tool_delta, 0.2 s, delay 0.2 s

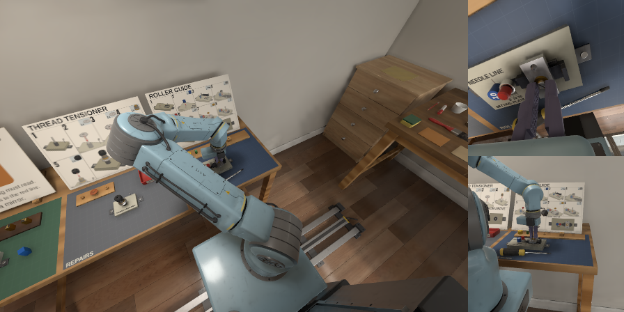R -68 659 508, -1 100 2, 95 0 33, 10. Camera 713, 0 78 62, 100 0 0

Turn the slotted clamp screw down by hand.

R497501500500500594490
